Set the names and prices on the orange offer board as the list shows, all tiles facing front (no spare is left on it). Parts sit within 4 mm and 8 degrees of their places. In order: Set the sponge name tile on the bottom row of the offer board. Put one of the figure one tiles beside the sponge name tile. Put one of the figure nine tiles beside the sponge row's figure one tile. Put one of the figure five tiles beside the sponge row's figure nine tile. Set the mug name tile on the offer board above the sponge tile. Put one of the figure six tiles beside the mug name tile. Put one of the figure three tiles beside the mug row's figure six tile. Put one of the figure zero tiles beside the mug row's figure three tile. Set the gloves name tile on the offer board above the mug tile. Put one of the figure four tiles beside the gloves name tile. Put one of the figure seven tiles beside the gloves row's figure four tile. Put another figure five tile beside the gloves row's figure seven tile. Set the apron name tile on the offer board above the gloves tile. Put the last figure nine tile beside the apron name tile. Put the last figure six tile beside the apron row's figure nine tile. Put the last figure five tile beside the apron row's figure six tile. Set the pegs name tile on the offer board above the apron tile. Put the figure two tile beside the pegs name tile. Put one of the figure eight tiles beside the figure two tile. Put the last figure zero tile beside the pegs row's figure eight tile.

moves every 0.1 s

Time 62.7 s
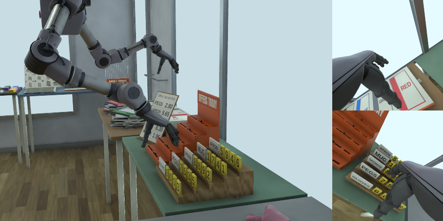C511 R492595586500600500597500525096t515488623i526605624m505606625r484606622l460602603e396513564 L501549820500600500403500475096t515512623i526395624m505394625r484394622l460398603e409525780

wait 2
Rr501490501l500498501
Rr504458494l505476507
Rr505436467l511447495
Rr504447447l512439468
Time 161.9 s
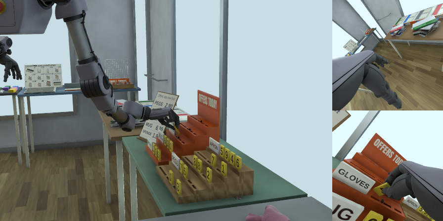C511 R508599670561579509578439513000t515540624i521556625m505554626r488542556l472539551e433540595 L290549755500600500476500403096t515512623i526395624m505394625r484394622l460398603e282525654

R494505498493495498500
R492506497495496499500
R493505497498498500500
R498503497499499504500
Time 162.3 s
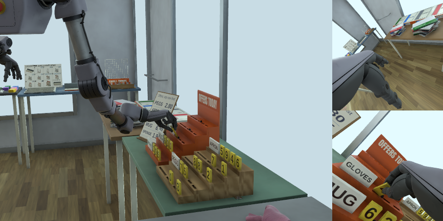C511 R505601669561579506576439522000t515540624i521556625m505554626r488542556l472539551e432540593 L290549755500600500476500403096t515512623i526395624m505394625r484394622l460398603e282525654

R502501498498499509500
R506499500495498513500
R508499502492497515500
R508501505490498515500
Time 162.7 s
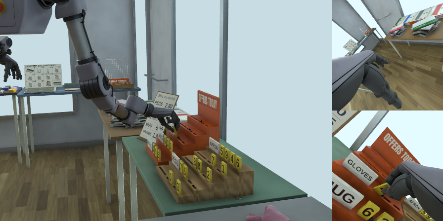C511 R507601669544590501586458530000t515540624i521556625m505554626r488542556l472539551e434540591 L290549755500600500476500403096t515512623i526395624m505394625r484394622l460398603e282525654

R507503507487498514500
R508505508486499514500
R508507506487499513500
R505505504492499508500
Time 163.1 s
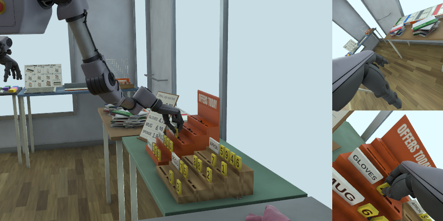C511 R510604672526595484591481537000t515540624i521556625m505554626r488542556l472539551e438538600 L291549755500600500476500403096t515512623i526395624m505394625r484394622l460398603e282525654

Rt507539477i498477488r500501500l500501500
hold
hold
R500500500t505531485i499482492m500483491
Rt501511496i500494498m500494497
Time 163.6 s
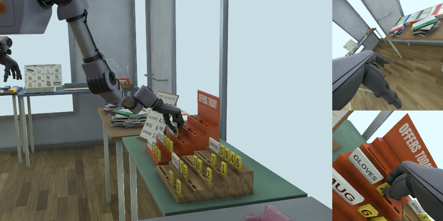C511 R510604672525595483591482538001t515539624i521556625m505554626r488543556l472540551e439537602 L290549755500600500476500403096t515512623i526395624m505394625r484394622l460398603e282525654

Rt500499500i500501500m500501500
R500500500
Ri500501500m500501500
R500499500t500500499i500501500m500501500
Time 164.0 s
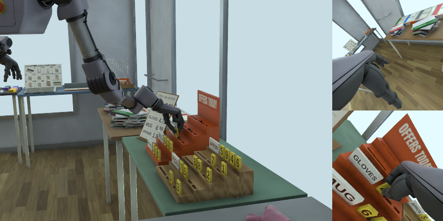C511 R510603672526595483591482538005t515537624i521558625m505556626r488543556l472540551e439537602 L290549755500600500476500403096t515512623i526395624m505394625r484394622l460398603e282525654

Rt500498500i500503500m500503500
R500497500t500494500i501507500m500508499r500498503l500499502
R500492500t500492500i501508500m500509499r500498506l501498505
R500487499t500494500i500505500m500506499r500497507l501497506
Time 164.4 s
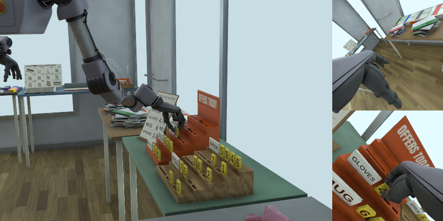C511 R510601672526595483591482537018t515531624i522565625m505564625r488541560l473539554e439537601 L290549755500600500476500403096t515512623i526395624m505394625r484394622l460398603e282525654

R500482497i500501500m500502500r500499506l500498505
R501481493r500499504l500500504
R501488483500501500500r500500503
R501497472
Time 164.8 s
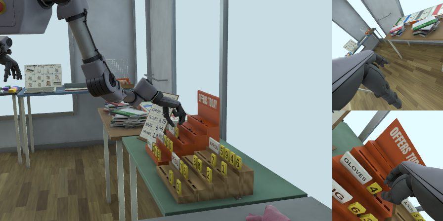C511 R510595666526595483591482537020t515529624i522565625m505565625r489540565l473538559e439538595 L290549755500600500476500403096t515512623i526395624m505394625r484394622l460398603e282525654

R502504460501501500500l500500501
R502507454503501501500
R502509448505501501500
R502509448506502502500
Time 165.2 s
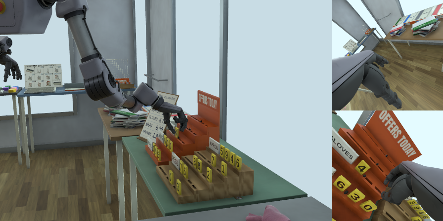C511 R511598645524596488592481534020t515529624i522565625m505565625r489540566l473538560e442538573 L290549755500600500476500403096t515512623i526395624m505394625r484394622l460398603e282525655

R502509447506502502500
R503508448506502502500
R503509446506502502500
R503509446507502502500
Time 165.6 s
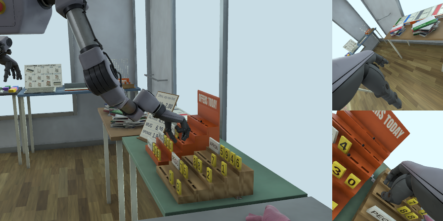C511 R512602622521598497594481530020t515529624i522565625m505565625r489540566l473538560e448529550 L290549755500600500476500403096t515512623i526395624m505394625r484394622l460398603e282525655

R502509447507502502500
R502509447505502502500
R502508450504502501500
R502508454
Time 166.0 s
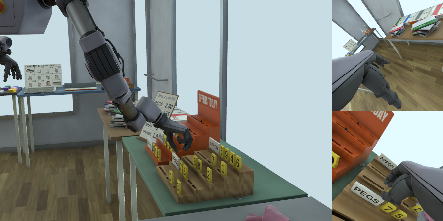C511 R513605602519598503595481526020t515529624i522565625m505565625r489540566l473538560e452516533 L290549755500600500476500403096t515512623i526395624m505394625r484394622l460398603e282525655

R501509463502501500500
R501511471
R501516483
R501521494
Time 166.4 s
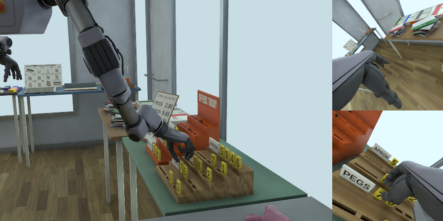C511 R513611589519598505595480525020t515529624i522565625m505565625r489540566l473538560e452513529 L291549755500600500476500403096t515512623i526395624m505394625r484394622l460398603e282525654

R499518499
R499513499
R500506500
R500502501
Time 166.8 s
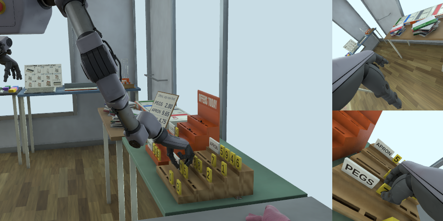C511 R513616589519598505595480525020t515529624i522565625m505565625r489540566l473538560e450517532 L290549755500600500476500403096t515512623i526395624m505394625r484394622l460398603e282525654

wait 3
Rt500501500i500498500m500498500
R500500499t500504500i500495500m500495500
hold
Rt500504500i500495500m500495500
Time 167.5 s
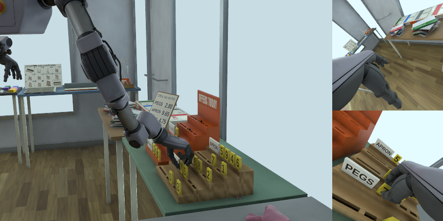C511 R513616589519598505595480525014t515532624i522561625m505561625r489540566l473538560e450517532 L290549755500600500476500403096t515512623i526395624m505394625r484394622l460398603e282525654

Rt500504500i500495500m500495500
Rt500504500i500495500m500495500
Rt500504500i499495500m500495500
R500499500t500504500i499494500m500495500
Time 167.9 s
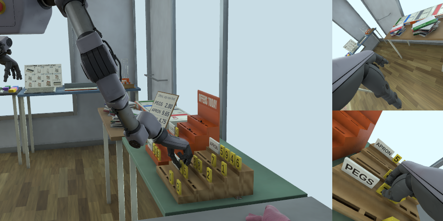C511 R513616589519598505595480525005t515535624i521556626m505556626r489540566l473538560e450517532 L290549755500600500476500403096t515512623i526395624m505394625r484394622l460398603e282525654

R500494500t500501500i500499500m500499500
R500487500t502517493i499492496m500493495r500500499l500500498
R500479500t504533484i499485492m500486491r500500497
R500472500t506542475i498479488m500481487l500500497
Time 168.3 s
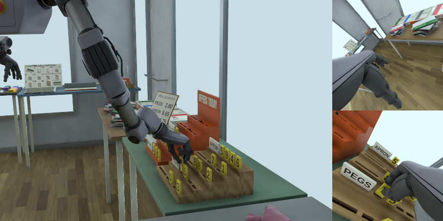C511 R513611589519598505595480525001t515538624i521554625m505554625r489540565l473538558e452513529 L290549755500600500476500403096t515512623i526395624m505394625r484394622l460398603e282525654

R500468504501500499500t506539477m500481489r500500497
R500468509502500498500t506539477i498478489r500500497l500500498
R499475520503500496500l500500498
R498483531504500494500m500480488r500500497l500500498
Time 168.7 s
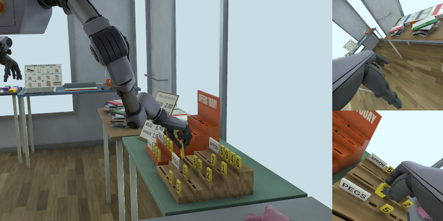C511 R513597594522597508594477524000t515539623i521555625m505554625r489540561l473538556e458504525 L291549755500600500476500403096t515512623i526395624m505394625r484394622l460398603e282525654

R497491542505501492500
R497497548507501490500r500501497l500501498
R497500550508501489500
R498501549508501489500
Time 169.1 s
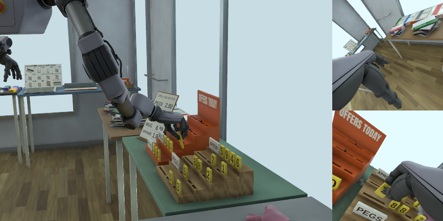C511 R512595611534593515591464521000t515539623i521555625m505554625r488541558l473538554e449519535 L290549755500600500476500403096t515512623i526395624m505394625r484394622l460398603e282525654

R498501551508501488500i498477488r500501498l500501498
R497501551508501489500
R497502550507501490500
R498501550506501492500
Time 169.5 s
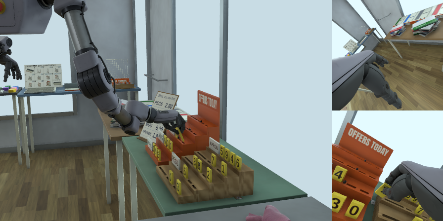C511 R512595637551582525582445513000t515539623i521555625m505554625r488542556l472540552e441533554 L290549755500600500476500403096t515512623i526395624m505394625r484394622l460398603e282525654

R498501546504500494500
R499501540503500496500
R499503532
R499505523
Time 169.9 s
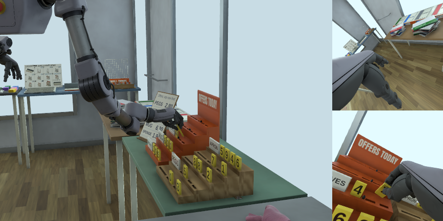C511 R511596655556577529579439510000t515539623i521555625m505554625r488542556l472540552e438539571 L290549755500600500476500403096t515512623i526395624m505394625r484394622l460398603e282525654

R500508513
R500509505
R500506501
R500502500
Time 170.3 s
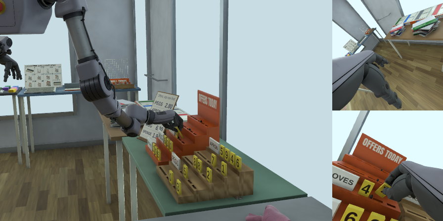C511 R511599658556578529579439510000t515539623i521555625m505554625r488542556l472540552e438539576 L291549755500600500476500403096t515512623i526395624m505394625r484394622l460398603e282525654

hold
hold
hold
hold
hold
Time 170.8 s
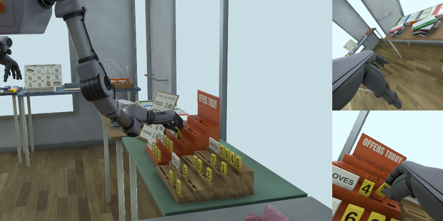C511 R511599658556578529579439510000t515539623i521555625m505554625r488542556l472540552e438539576 L290549755500600500476500403096t515512623i526395624m505394625r484394622l460398603e282525654

R497502498500497498500
R494505497500495496500
R493506495500496498500t507538478r500501500l500501499
R494505497
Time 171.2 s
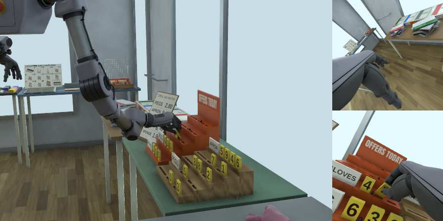C511 R509601657557576532576437514000t515539623i521555625m505554625r488542556l472540551e438539574 L290549755500600500476500403096t515512623i526395624m505394625r484394622l460398603e282525654

R498503497499499504500
R502501498497498509500
R506499500495498513500
R508499502493498515500
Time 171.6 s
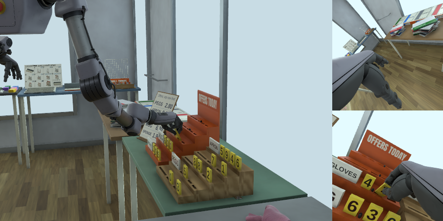C511 R510601657544585529584450519000t515539623i521554625m505554625r488543556l472540551e439539571 L291549755500600500476500403096t515512623i526395624m505394625r484394622l460398603e282525654

R508500504490498515500
R508502506487498514500
R508505508486499513500
R508507507487499512500
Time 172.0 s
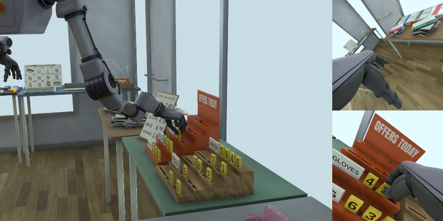C511 R513603659524596513592473529000t515539623i521554625m505554625r488543556l472540551e442538576 L290549755500600500476500403096t515512623i526395624m505394625r484394622l460398603e282525654

R505505504492500508500
hold
hold
R500500500t505530486i499482492m500485492
Rt501511497i499494498m500495498
